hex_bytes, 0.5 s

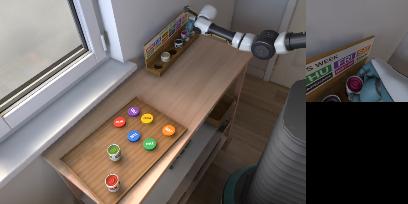R 119 781 1218, -45 89 5, 9 0 100, 24, tips 14 19 124, 15 71 125, 6 45 63, -10 43 56, -22 42 51. Base. Camera 848, -6 74 68, 100 8 0

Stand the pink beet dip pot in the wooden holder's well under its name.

7BE7F988E800800800E9180C7FF7F4800800800800800800800800800800800800800800800
